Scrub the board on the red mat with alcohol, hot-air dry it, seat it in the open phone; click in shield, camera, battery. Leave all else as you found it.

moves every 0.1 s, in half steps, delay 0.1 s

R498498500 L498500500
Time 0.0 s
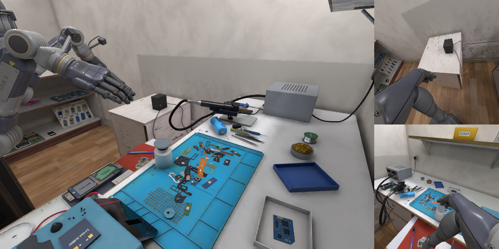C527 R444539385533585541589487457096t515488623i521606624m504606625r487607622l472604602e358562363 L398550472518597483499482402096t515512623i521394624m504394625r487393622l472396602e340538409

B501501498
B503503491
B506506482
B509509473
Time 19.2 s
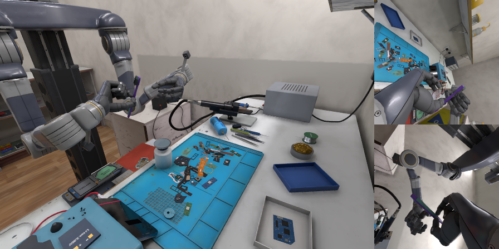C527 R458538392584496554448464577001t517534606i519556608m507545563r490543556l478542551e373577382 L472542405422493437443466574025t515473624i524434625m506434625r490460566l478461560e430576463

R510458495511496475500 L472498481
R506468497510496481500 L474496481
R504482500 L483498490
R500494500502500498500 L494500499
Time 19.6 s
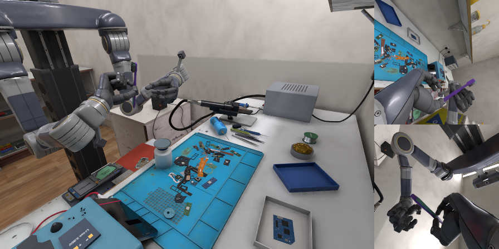C527 R460532391582484556442466574001t517534606i519556608m507545563r490543556l478542551e377576380 L468542402422494437443466575025t515473624i524434625m506434625r490460566l478461560e427577465

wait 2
L498498500
R498500502
hold
R498500504
hold
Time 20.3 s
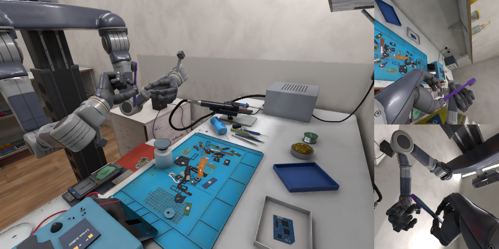C527 R459532391582483555443465574001t517534606i519556608m507545563r490543556l478542551e377576380 L468542402422493437443466575025t515473624i524434625m506434625r490460566l478461560e427577465

R498500502
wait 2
L487498493t500497500i500501500m500501500
L474496485502500502500t501491498i500504499m500504499r500500498l501500498
L463494476504500502500t500496499i500501499m500502499r500500499l501500500
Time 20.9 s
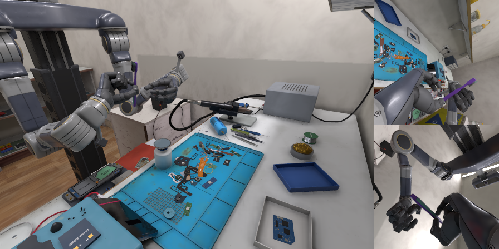C527 R460532391582483555443465574001t517534606i519556608m507545563r490543556l478542551e377576380 L467541400422493437443466574023t515472624i524434625m506434625r490460566l478461560e425578466

L459494472504500502500t500492498i499504499m500504499r500500498l500500498
L463496476t499504501i500499501m500499501r500500501l500500501
L474496483m500499501
L485498492
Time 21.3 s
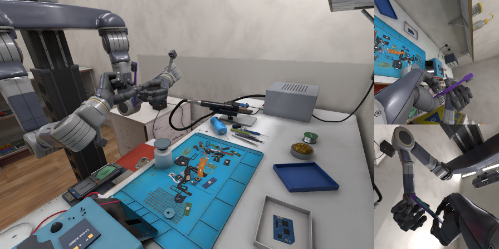C527 R459532391582483555443465574001t517534606i519556608m507545563r490543556l478542551e377576380 L459540395422494437443463574016t515467623i523436625m506437625r490460565l479461559e422579468

hold
hold
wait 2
L496500498t500496500i500505500m500504500
L494500497t500495500m500505500
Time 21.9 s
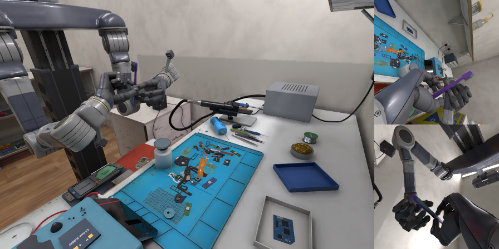C527 R460532391582483555443465574001t517534606i519556608m507545563r490543556l478542551e377576380 L458540394422494437443463574021t515471624i524435626m506436625r490460566l479461560e422579469

Li500506500m500505500
L498498500t500496500i500506500m500505500
Lt500496500i500506500m500505500
Lt500496500i500501500m500506500
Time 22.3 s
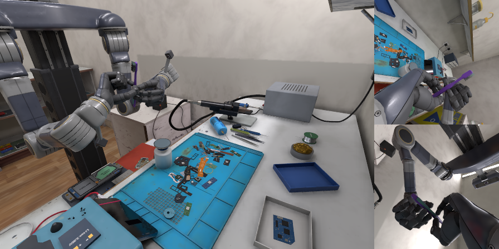C527 R459532391582483555443465574001t518534606i519556608m507545563r490543556l478542551e377576380 L457540393422494437443463574010t515466624i524442626m506442626r490460566l479461560e421579469

Lt501497499i499503499m500501499
Ri501495497 Lt501494498i499504498m500502498r500500498l500500498
Lr500500497
Lt501493498i499506498m500504498l501500497
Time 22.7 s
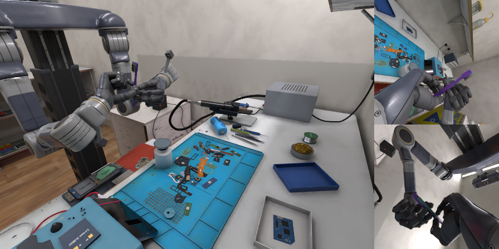C527 R459532391582483555443465574001t518534606i519556608m507545563r490543556l478542551e377576380 L457540393422494437443463574008t515465624i524443626m506443625r490460564l478461558e421579469

Lm500504499r500500497
Lr500500497l501499498
hold
Lt500493498r500499498l500499498
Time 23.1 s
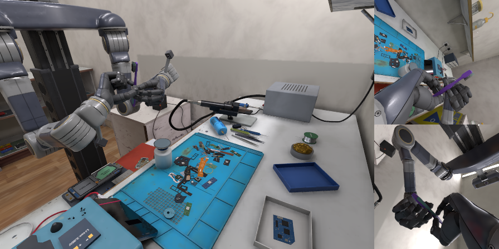C527 R459532391582483555443465574001t518534606i519556608m507545563r490543556l478542551e377576380 L457540393422494437443463574007t515465624i524443626m507443626r490460561l479460556e421579469

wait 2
Rt500502499i501497498 Lt501488497i499507498m499505498r500499499l500500499
Rt501500500i500499500 Lt502482494i498510497m499508496r500499498
Rt500498500i500502500 Lt502480493i498511496m499509495l500499498
Rt500497500i499503500 Lr499499498
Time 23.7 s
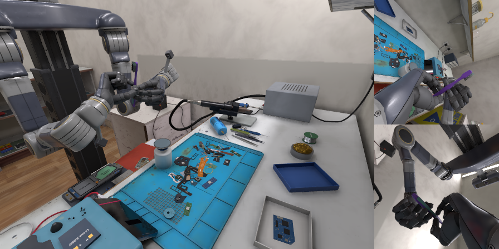C527 R459532391582483555443465574001t518534606i519557608m507545563r490543556l478542551e377576380 L457540393422494437443463574006t515464624i524443626m506443626r490458559l479460554e421579469

Rt500495501i500504499 Li498511496r499499498l500499498
Rt500493501i499509500m500499503r500499502l500499501
Rt499496500i499507500m500499506r500496504l501497503
Rr500499505l500499504
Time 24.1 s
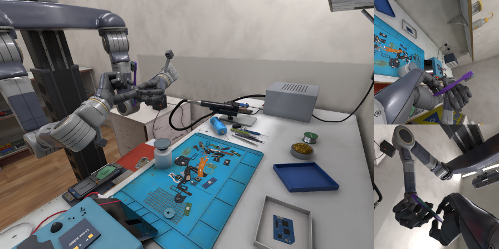C527 R460532391582483555443465574012t518527607i518565608m507544565r490542557l478541552e377576380 L457540393422494437443463574006t515465624i524444626m506444625r490458557l478458552e421579469

Rm500500506r500499503l500499503
Rm500500506r499501505l500501504
R494500499l501499504
R487502493l501499504
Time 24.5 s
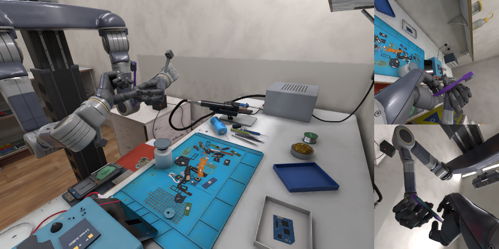C527 R459532391582483555443465574013t517527606i517567608m507543573r490541563l478540557e376576380 L457540393422494437443463574006t515465624i524444626m506444625r490458557l478458552e421579469

R474504485r500500502
R463506478
R457506475r500499501
R457506475
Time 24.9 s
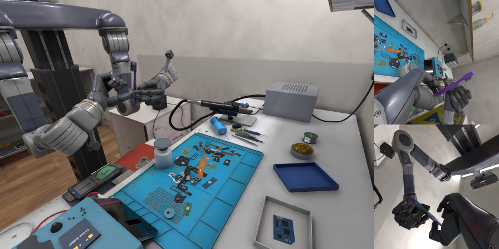C527 R453533387582483555443465574013t517527606i517567608m507543574r490541565l479539559e373577381 L457540393422494437443463574006t515465624i524444626m506444625r490458557l478458552e421579469

R470506481r500499501
R487502491
hold
hold
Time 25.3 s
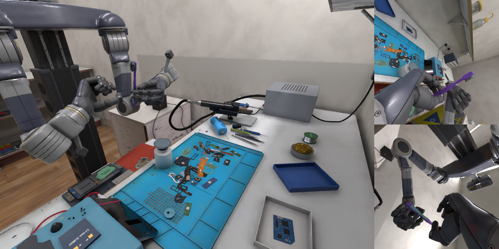C527 R448535384582483555443465574013t517527606i517567608m507543574r490540566l479539559e372577381 L457540393422494437443463574006t515465624i524444626m506444625r490458557l478458552e421579469

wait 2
Rt501500500
Rt513506503i500508503m499500506r500500501
Rt535523500i500534510m498510531r500500517l501498505
Rt546541489i502557503m497552551r497527548l497507529
